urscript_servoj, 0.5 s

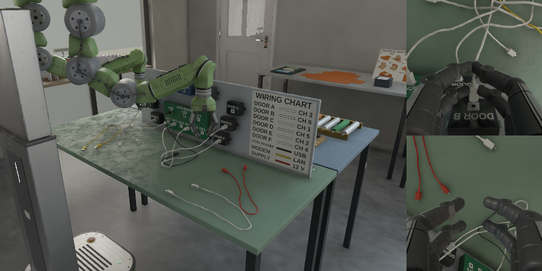R joints 49 -10 55 69 64 -152 -121, 350 -507 186, 0 1 -100, -71 70 0, 24, tips 18 -20 147, 18 20 147, -18 20 147, -18 -20 146. L joints -18 -4 53 56 46 -130 -26, 509 60 146, 3 1 -100, 2 100 1, 0, tips 19 2 146, 18 -7 147, -18 -12 145, -18 11 145. Torso joints 819. Base. Camera -577 -1303 665, 70 60 -37, 65 -76 0
servoj([0.8591, -0.1707, 0.9583, 1.2055, 1.1128, -2.6475, -2.1160]) # right
rq_move(207) # right
set_thumb([0.018, -0.020, 0.147]) # right
set_index([0.018, 0.020, 0.147]) # right
set_middle([-0.018, 0.020, 0.147]) # right
set_ring([-0.018, -0.020, 0.146]) # right
servoj([-0.3178, -0.0752, 0.9322, 0.9749, 0.8084, -2.2714, -0.4579]) # left
rq_move(255) # left
set_thumb([0.019, 0.002, 0.146]) # left
set_index([0.018, -0.007, 0.147]) # left
set_middle([-0.018, -0.012, 0.145]) # left
set_ring([-0.018, 0.011, 0.145]) # left
set_torso([0.819])
set_base([0.000, 0.000, 0.0000])

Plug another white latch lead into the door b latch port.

servoj([0.8578, -0.1684, 0.9565, 1.2041, 1.1113, -2.6465, -2.1158]) # right
set_thumb([0.018, -0.021, 0.147]) # right
set_index([0.018, 0.021, 0.147]) # right
set_ring([-0.018, -0.021, 0.146]) # right
servoj([-0.3097, -0.0330, 0.9087, 0.9541, 0.7938, -2.2493, -0.4811]) # left
set_thumb([0.019, -0.017, 0.133]) # left
set_index([0.018, 0.022, 0.127]) # left
set_middle([-0.018, 0.016, 0.130]) # left
set_ring([-0.018, -0.017, 0.129]) # left
